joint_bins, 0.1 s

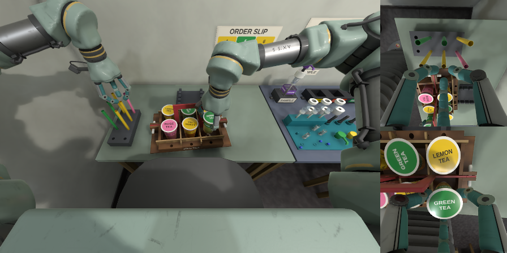R joints 108 27 -101 122 -115 95 0, 419 -81 124, 13 1 -99, -41 -91 -6, 53, tips 0 -33 145, 31 18 146, -30 17 146. L joints 105 50 -92 103 -119 120 43, 480 275 179, 0 0 -100, 86 51 0, 22, tips 0 19 147, 17 -10 147, -16 -9 146. Torso joints 246. Base. Head 0 54. Camera 100 1 512, 58 0 -81, 0 -100 0

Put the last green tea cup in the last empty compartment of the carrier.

127 128 127 128 126 127 129 68 128 128 128 128 128 128 128 128 128 128 128 128 128 128 128 128 41 128 128 128 128 128 128 128 128 128 128 128 128 128 128 128
